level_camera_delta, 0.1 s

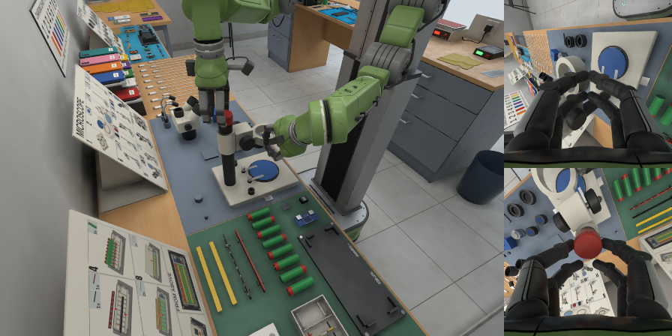R -85 357 547, 1 100 0, -5 0 -100, 34, tips 18 -25 147, 18 26 147, -18 15 145, -18 -16 144. L 58 443 549, -30 71 64, 30 71 -64, 0, tips 19 6 146, 18 -6 146, -18 -7 146, -18 6 146. Base. Camera 614, 0 70 72, 100 0 0

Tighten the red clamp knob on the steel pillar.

R503500508500560500485t501506498i500490498m500500500r500499500 L500500500t500497499i500503499m500503499r500497499 B500500500
